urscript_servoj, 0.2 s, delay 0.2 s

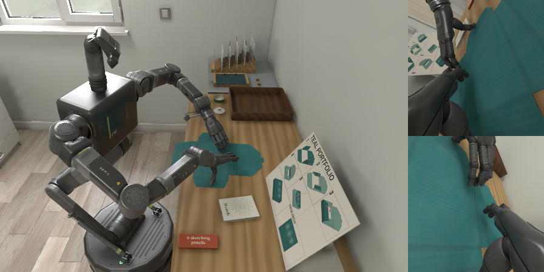R joints 70 13 -78 87 53 -49 -8, 516 121 5, 31 5 -95, 21 97 12, 96, tips 17 -37 106, 21 130 107, 4 130 108, -13 131 105, -31 125 83. L joints -4 77 -9 123 64 -34 -26, 424 318 4, 39 13 -91, -55 83 -11, 96, tips 14 37 106, 21 -130 107, 4 -130 108, -13 -131 105, -30 -124 85. Torso joints 229. Base. Camera 771 -752 907, -30 74 -61, 93 38 1
servoj([1.2250, 0.2195, -1.3627, 1.5240, 0.9303, -0.8496, -0.1346]) # right
rq_move(0) # right
set_thumb([0.017, -0.037, 0.106]) # right
set_index([0.021, 0.130, 0.107]) # right
set_middle([0.004, 0.130, 0.108]) # right
set_ring([-0.013, 0.131, 0.105]) # right
set_little([-0.031, 0.125, 0.083]) # right
servoj([-0.0645, 1.3381, -0.1521, 2.1554, 1.1196, -0.5903, -0.4521]) # left
rq_move(0) # left
set_thumb([0.014, 0.037, 0.106]) # left
set_index([0.021, -0.130, 0.107]) # left
set_middle([0.004, -0.130, 0.108]) # left
set_ring([-0.013, -0.131, 0.105]) # left
set_little([-0.030, -0.124, 0.085]) # left
set_torso([0.229])
set_base([0.000, 0.000, 0.0000])

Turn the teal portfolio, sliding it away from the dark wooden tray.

servoj([1.2553, 0.2220, -1.3643, 1.5007, 0.9954, -0.8282, -0.1667]) # right
set_thumb([0.015, -0.034, 0.108]) # right
set_index([0.021, 0.129, 0.107]) # right
set_ring([-0.013, 0.130, 0.105]) # right
set_little([-0.030, 0.125, 0.083]) # right
servoj([-0.1090, 1.3307, -0.0886, 2.2020, 1.0408, -0.6288, -0.3075]) # left
set_thumb([0.024, 0.035, 0.108]) # left
set_little([-0.030, -0.125, 0.084]) # left
set_base([0.000, 0.000, 0.0002])
